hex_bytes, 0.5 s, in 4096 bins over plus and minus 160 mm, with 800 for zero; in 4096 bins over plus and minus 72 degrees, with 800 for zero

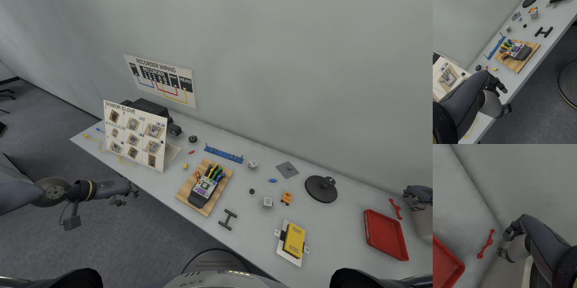R 812 620 221, 33 94 -11, 30 0 95, 15, tips 15 26 124, 15 68 125, 7 44 74, -10 41 65, -21 39 60. L -330 546 210, 0 100 0, -77 0 -64, 14, tips 15 -27 124, 16 -67 126, 6 -44 74, -10 -40 66, -21 -39 59. Base. Head 0 48. Camera 689, 0 74 67, 100 0 0

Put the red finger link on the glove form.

84F81591B800800800D87800800800800800800800800800800800800800800800800800800800800800DCD800800800800800800800800800800800800800800800800800800800800
